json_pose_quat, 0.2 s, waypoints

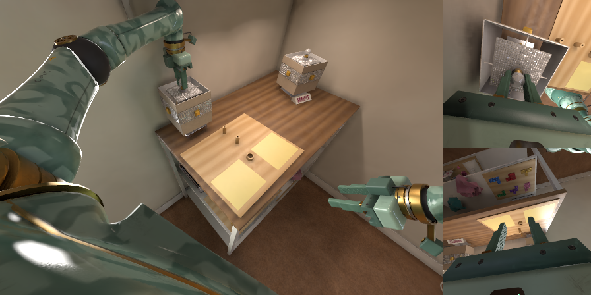R 424 -145 167, 18 55 -81, -94 33 1, 46. L 571 477 236, 0 1 -100, -32 -95 -1, 26. Base. Camera 125 39 571, 55 32 -77, 50 -87 0
{"right": {"position": [0.424, -0.145, 0.167], "rotation": [0.246, -0.551, 0.777, 0.180], "gripper": 0.046}, "left": {"position": [0.571, 0.477, 0.236], "rotation": [0.005, -0.987, 0.163, 0.002], "gripper": 0.026}, "base": [0.000, 0.000, 0.000]}

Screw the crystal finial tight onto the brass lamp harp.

{"left": {"position": [0.571, 0.478, 0.233], "gripper": 0.000}}
